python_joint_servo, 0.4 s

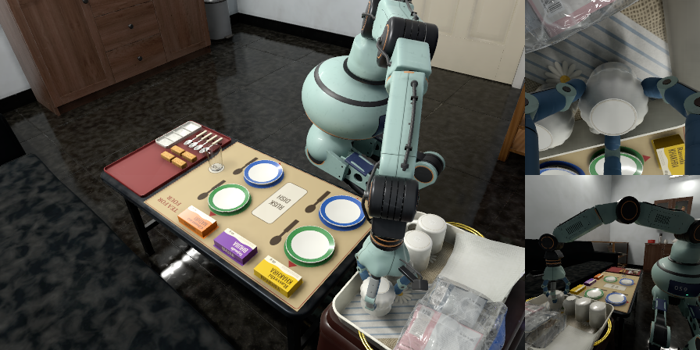R joints 59 67 47 14 59 73, 334 -594 530, 1 0 -100, -75 -66 0, 62, tips 0 -38 147, 34 20 147, -34 20 147. Torso joints 23. Base. Camera 533 -1086 1240, -57 55 -62, 74 67 -8
arm.servo_j([1.029, 1.174, 0.815, 0.250, 1.030, 1.282])
arm.gripper.move(0.062)
arm.move_thumb(0.000, -0.038, 0.147)
arm.move_index(0.034, 0.020, 0.147)
arm.move_middle(-0.034, 0.020, 0.147)
torso.move(0.023)
base.move(0.000, 0.000, 0.000)

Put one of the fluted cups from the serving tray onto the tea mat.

arm.servo_j([1.041, 1.012, 0.983, 0.156, 1.069, 1.140])
arm.gripper.move(0.047)
arm.move_thumb(0.000, -0.021, 0.142)
arm.move_index(0.012, 0.007, 0.139)
arm.move_middle(-0.012, 0.007, 0.139)
